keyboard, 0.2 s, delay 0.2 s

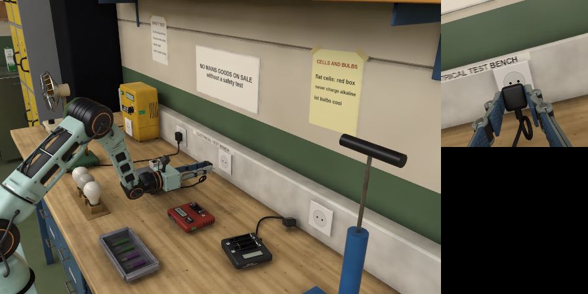R -63 611 1309, 83 1 56, 56 -1 -83, 35. Camera 697, 0 37 93, 100 0 0

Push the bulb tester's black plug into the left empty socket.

> d9 r3 w5 q1 x9
